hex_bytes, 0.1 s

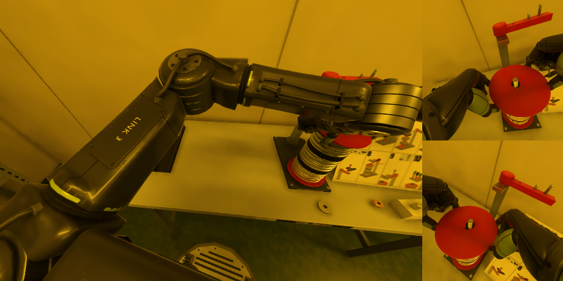R 432 284 319, -38 93 2, -13 -8 99, 26, tips 13 19 124, 15 75 125, 7 44 73, -9 41 64, -21 39 58. L 315 284 303, 36 93 12, 13 8 -99, 21, tips 13 -22 125, 15 -73 125, 6 -43 72, -10 -41 64, -21 -39 59. Base. Head 17 45. Camera 514, 0 71 70, 100 0 0

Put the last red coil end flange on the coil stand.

7DB8067F2800800800C8A8008008008008008008008008008008008008008008007E57FB7F5800800800CA8800800800800800800800800800800800800800800800800800800800800
